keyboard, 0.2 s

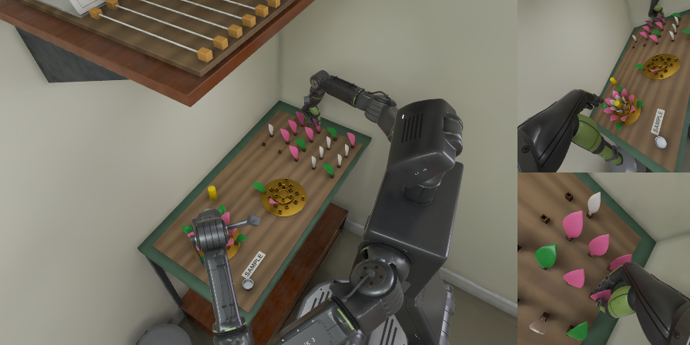R 210 1129 1188, 42 86 -28, -71 51 49, 4, tips 15 35 124, 24 52 126, 7 54 125, -10 40 62, -21 39 56. L -150 881 488, 0 100 0, 31 0 -95, 96, tips 15 12 123, 21 -106 124, 4 -106 125, -13 -107 122, -28 -104 102. Base. Camera 1192, -3 78 63, 100 4 0

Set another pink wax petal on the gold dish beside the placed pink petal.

R> x4 ring 0 0 -2 little 0 1 -1
